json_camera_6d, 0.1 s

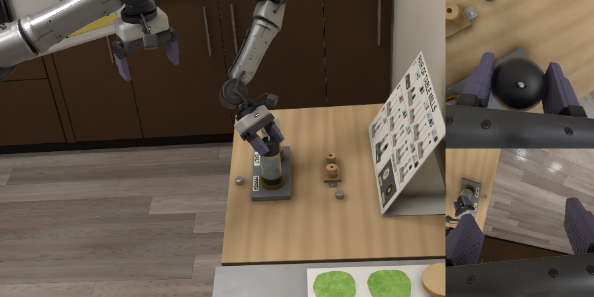R -147 -169 1435, 11 81 57, -89 34 -31, 94. L 131 -11 1978, 60 80 -2, -67 48 -56, 55. Base. Camera 2127, -11 -81 -57
{"right": {"position": [-0.147, -0.169, 1.435], "rotation": [0.445, 0.472, -0.761, -0.889, 0.338, -0.310], "gripper": 0.094}, "left": {"position": [0.131, -0.011, 1.978], "rotation": [0.443, -0.347, -0.827, -0.670, 0.484, -0.562], "gripper": 0.055}, "base": [0.000, 0.000, 0.000]}

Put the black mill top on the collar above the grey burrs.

{"right": {"position": [-0.147, -0.169, 1.435], "rotation": [0.445, 0.472, -0.761, -0.889, 0.337, -0.310], "gripper": 0.094}, "left": {"position": [0.131, -0.011, 1.978], "rotation": [0.443, -0.347, -0.827, -0.671, 0.484, -0.562], "gripper": 0.078}, "base": [0.000, 0.000, 0.000]}
